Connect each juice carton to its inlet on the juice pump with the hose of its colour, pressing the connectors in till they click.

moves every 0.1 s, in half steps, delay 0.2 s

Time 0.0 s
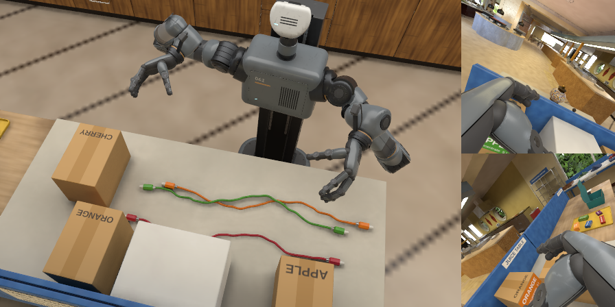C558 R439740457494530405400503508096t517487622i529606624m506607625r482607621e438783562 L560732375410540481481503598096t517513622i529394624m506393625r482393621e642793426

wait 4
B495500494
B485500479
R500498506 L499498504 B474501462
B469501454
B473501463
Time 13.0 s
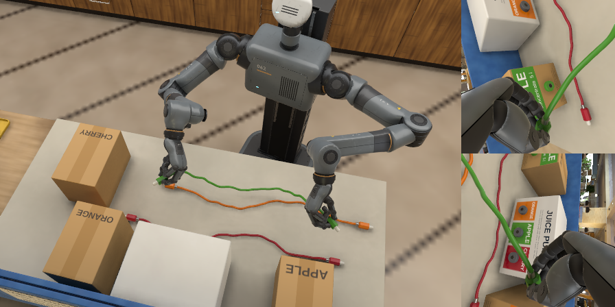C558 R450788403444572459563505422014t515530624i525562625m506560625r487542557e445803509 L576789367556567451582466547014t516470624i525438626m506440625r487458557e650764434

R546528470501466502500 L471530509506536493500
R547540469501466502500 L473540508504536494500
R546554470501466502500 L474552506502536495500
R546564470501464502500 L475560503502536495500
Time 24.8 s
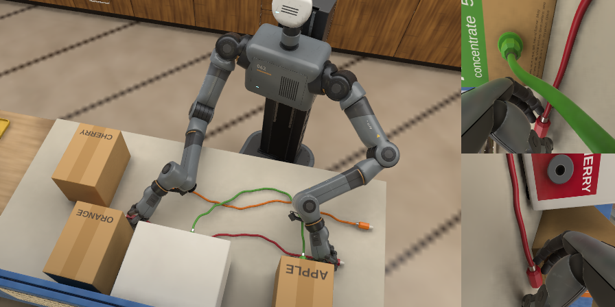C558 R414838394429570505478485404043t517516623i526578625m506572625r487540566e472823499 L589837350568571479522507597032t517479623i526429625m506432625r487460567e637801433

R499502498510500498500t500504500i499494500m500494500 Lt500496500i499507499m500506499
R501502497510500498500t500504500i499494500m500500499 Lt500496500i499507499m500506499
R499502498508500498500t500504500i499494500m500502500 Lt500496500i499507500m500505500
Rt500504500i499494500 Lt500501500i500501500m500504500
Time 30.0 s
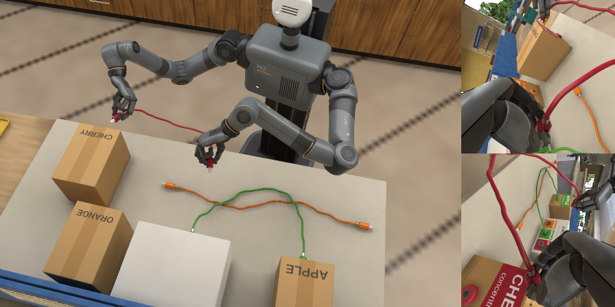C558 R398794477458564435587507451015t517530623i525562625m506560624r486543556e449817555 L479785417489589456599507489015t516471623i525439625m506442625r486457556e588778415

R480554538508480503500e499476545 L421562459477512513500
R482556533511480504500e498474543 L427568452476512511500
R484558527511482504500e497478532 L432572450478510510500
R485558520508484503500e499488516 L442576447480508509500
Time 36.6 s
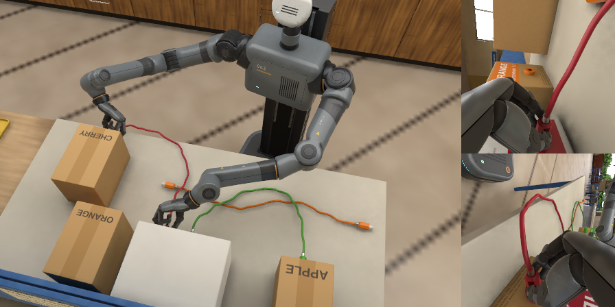C558 R385824473476570433597517482021t516528623i525566626m506565625r486543556e441805556 L447822374471571436595514473020t518473623i525435625m506439625r486457556e568787424

R534458511501508497500t501485501i501512499m500514500r500497506 L537438531493488508500t499513501i501487500m500484500r500503506
R547462498502516495500t501483501i501514500m500516500r500498506 L547444525488482512500t499516501i501485500m500483500r500502507
R557470485501522493500i501510500r500499505 L552456518483476517500i501488500m500487500r500501505
R561480474501526493500r500500504e520516528 L561466512482472519500t500506500r500500504
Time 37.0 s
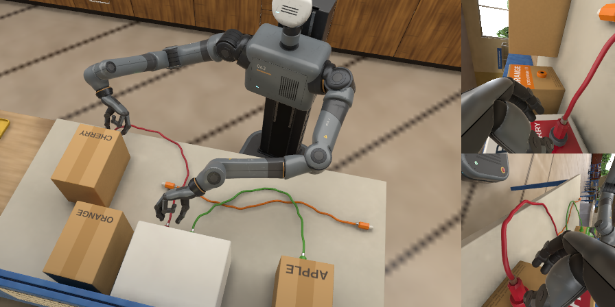C558 R392816475472571435596516476048t517515624i527580625m506579625r487540562e443806562 L454810380473566430596518480047t517486624i526422625m506422625r487460563e577790421

R562486467503528492500 L566470509483470521500e550548508
R560492463503528492500 L576478507485470520500
R557496460501528493500 L582484506487470519500
R553500458500528496500 L589490502490470520500
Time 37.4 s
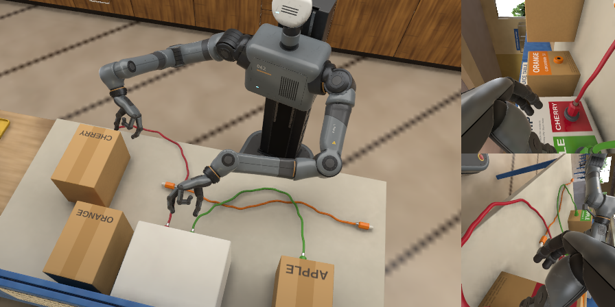C558 R404812468464574444590511457060t517509624i527585625m506585625r487540566e447808566 L468803382480554418595530497060t517491624i527415625m506415625r487460567e588801422

R550502457500528496500 L593492501494468520500
R546504457501530497500 L601498499496468520500
R544506457501530497500 L605502497499468516500e561532522
R541510456499528498500 L604506496502468514500e558524521
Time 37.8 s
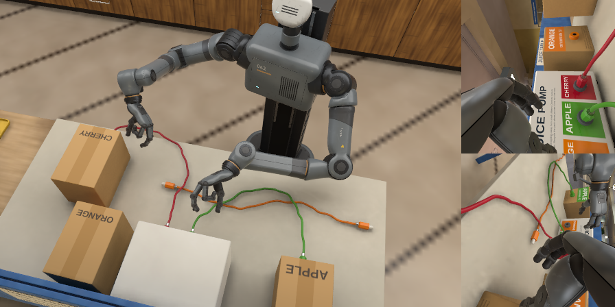C558 R414813459455576454578509439060t517509624i527585625m506585625r487540566e448810566 L489801382492547412588544515060t517491624i527414625m506415625r487460567e600810427

R541510455499528498500 L604508496506468513500e558522524
R539512455499528498500 L604512496507470510500e557520527
R538510458498530501500 L605514498510470507500e555518527
R538512458496530502500 L604516496513470505500e552514526
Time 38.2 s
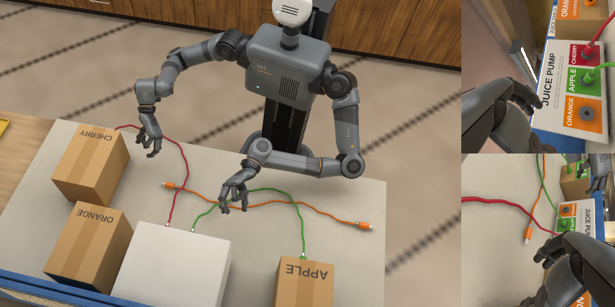C558 R422815450447577465564509423060t517509624i527585625m506585625r487540566e447812562 L511802382506549413578552535060t517491624i527414625m506415625r487460567e613815432

R538512458496528502500 L604516496515470504500e549510526
R536510459496528502500 L604518496518470500500
R534510460496528502500 L604520496519472498500
R535510462495530503500 L604520496520472495500
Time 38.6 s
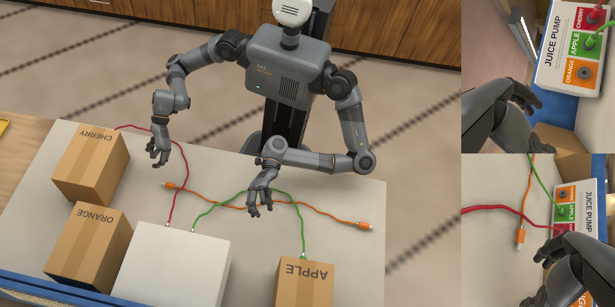C558 R430818441440576476546508411060t517509624i527585625m506585625r487540566e447815554 L534805382521559422566550556060t517491624i527414625m506415625r487460567e625817438

R535508462495530503500 L604520496519470493500
R536508463495528503500 L604522496521470493500e541494523
R536508463495528504500 L602524497523470492500
R537508465494528505500 L603524498524470489500
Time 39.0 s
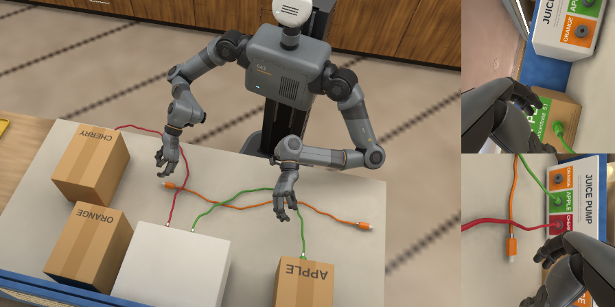C558 R438820434435575487525505403060t517509624i527585625m506585625r487540566e449820541 L557810382538567437554540574060t517491624i527414625m506415625r487460567e635817444

R538506467493528503500 L603524498523472487500
R537504470493528503500 L601522499522472485500
R535502471493528503500 L599522500522472485500
R532504474493526503500 L600524502522472485500e532488521
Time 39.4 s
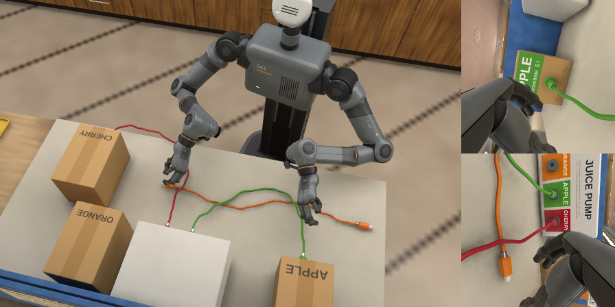C558 R445821427431572498504501400060t517509624i527585625m506585625r487540566e454823528 L579814382554572458539523589060t517491624i527414625m506415625r487460567e642816449

R529502478493524503500 L598524503519474484500
R524500485495522503500 L593520505513482490500
R519500489495520503500 L583518508
R512502492495516503500 L569516510
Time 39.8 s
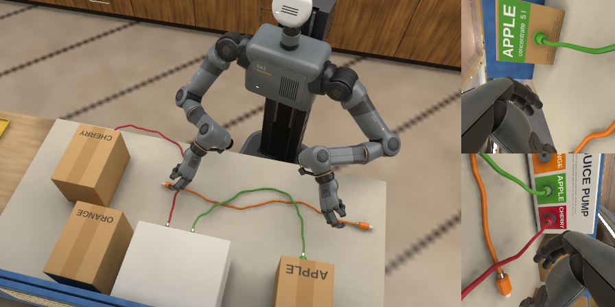C558 R452822422430571508485496401060t517509624i527585625m506585625r487540566e459825517 L601819383567571478524507597060t517491624i527414625m506415625r487460567e650814456

R506500495496514502500 L553516509499500498500
L529510504
hold
R498500501
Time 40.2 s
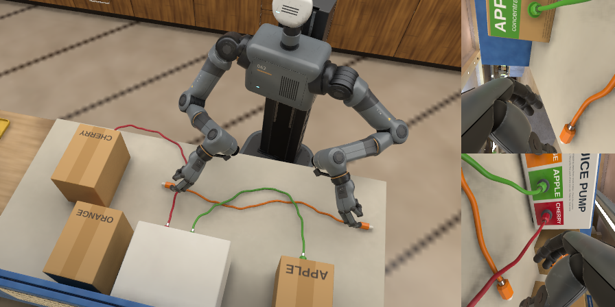C558 R454822421430570513475493403060t517509624i527585625m506585625r487540566e462825513 L612822385567571478524507597060t517491624i527414625m506415625r487460567e658812467

hold
hold
hold
hold
hold
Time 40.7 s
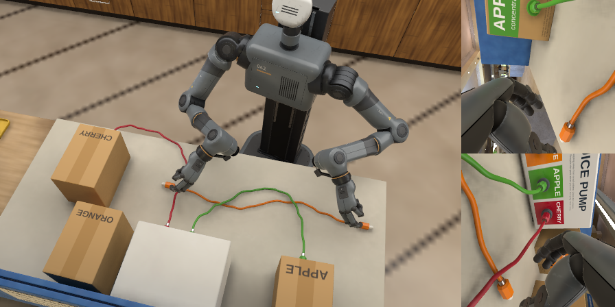C558 R453822421430570513476494403060t517509624i527585625m506585625r487540566e462825513 L612822385568570478524507597060t517491624i527414625m506415625r487460567e658812466

L499500503
hold
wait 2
R486520504t500506500i500496500m500495500 L513520494t500494500i500505500m500505500
R473542508497502499500 L527540487
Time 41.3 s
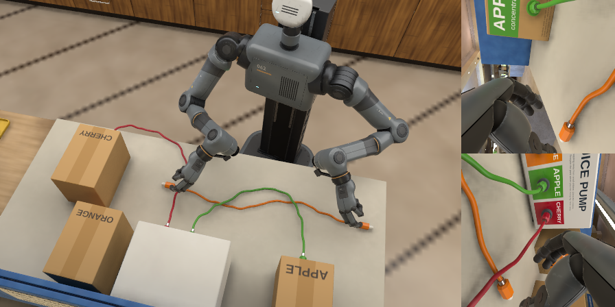C558 R453822421430570513476494403060t517509624i527585625m506585625r487540566e462825513 L612822385568570478524507597060t517491624i527414625m506415625r487460567e658812467

R467552511i500496500m500495500 L533546485t500494500i500505500m500505500
R471548509t500504500i500495500m500495500 L529544486t500496500i500505500m500505500
R478544506t500503500i500495500m500495500 L520540491t500497500i500505500m500505500
R486536504t500503500i500495500m500495500 L514534496t500497500i500505500m500506500e509494514
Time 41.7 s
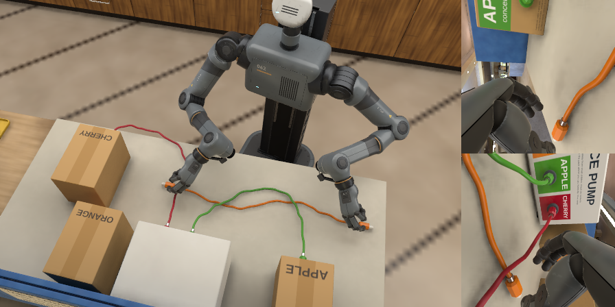C558 R448830423431571513475493404050t517514624i527581625m506580625r487540566e461827520 L617830383568570478524507597049t517486624i527420625m506420625r487460567e660812472

R495526503t500504500i499495500m500495500 L506526499t500496500i500505500m500506500
R498516501t500504500i499494500m500495500 L502518499i499505500m500506500
R500508500t500505500i499494500m500495500 L500508500t500496500i499505500m500506500
Rt500505500i499494500m500495500 Lt499496500i499505500m500506500
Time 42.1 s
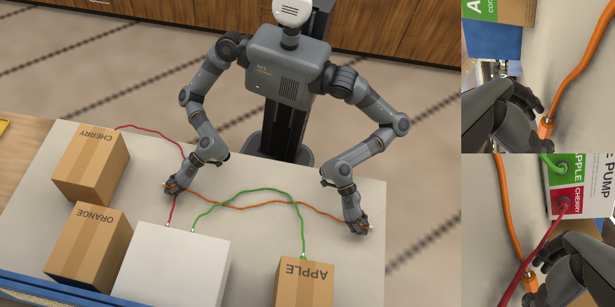C558 R446837424430571513475493404039t517518624i526574625m506574625r487540566e461828523 L620836382568570478524507597039t517482624i526426625m506427625r487460567e661811474

Rt500505500i499494500m500495500 Lt499495500i499506500m500506500
Rt500505500i499493500m500495500 Lt500495500i499506500m500506500
Rt500505500i499493500m500494500 Lt500495500i499506500m500506500
Rt500505500i499493500m500494500 Lt500495500i499507500m500506500
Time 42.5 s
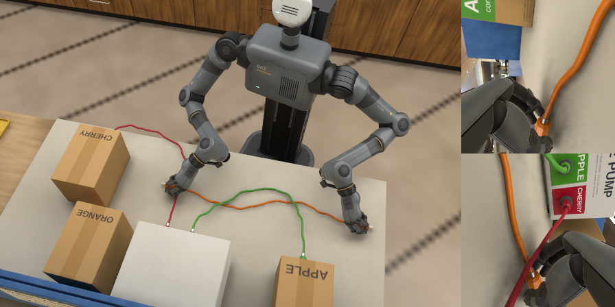C558 R446838424430571513475492404027t517524624i525567625m506567625r487540566e461828524 L620837382568570478524507597027t517477624i525432625m506435625r487460567e661812474

Rt500505500i499492500m500494500 Lt500495500i499507500m500506500
Rt500501500i500497499m500494500 Lt500494499i499508499m500506499
Rm500494499 Li500505498m500503498
Rt500504499i500496498m500499499 Lt502483495i499509497m500507496r500500498
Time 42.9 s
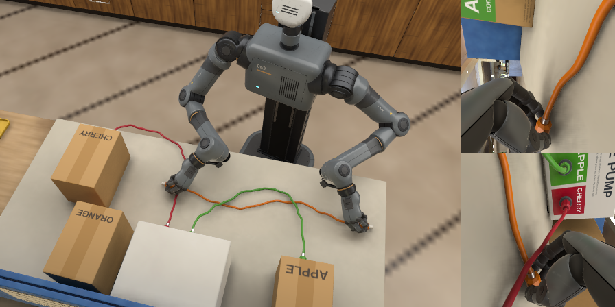C558 R446838423430571513475492404018t517527624i525562626m506560625r487540566e461828523 L620837382567570478524507597018t517473624i525437626m506441626r487460567e661812474

Rt501515496i499489497m500495497r500500499 Lt503473490i499513495m500511494r500500497
Rt502526492i499484496m500491495r500500497 Lt504470488i499515494m500514493
Rt504533488i498481494m500486494 Lt503471489i499516494m500515493r500500497
Rt504532488m500486493r500500497 Li499517494m500516492r500500497
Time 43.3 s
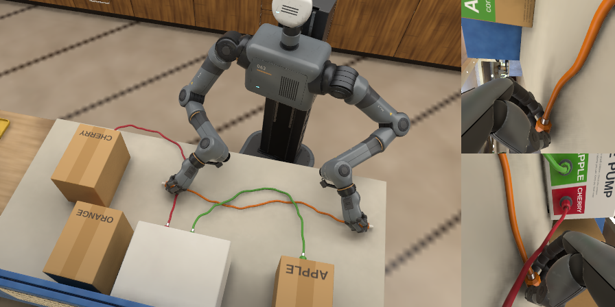C558 R446838424430571513475492404016t516528624i525561625m506559625r487540566e461828524 L620837382568570478524507597015t516471623i525438625m506441625r487460564e661812474

R500500500i498481493r500500497 Lt504473490r500500497
R500486500 L496486497r500500497
R497466499503498501500t505532488i498480492m500485492r500500497e487488491 L492464493
R495440498506492504500t504527491i499482494m500487494 L482438484t504477492i499514495m500514493r500499497
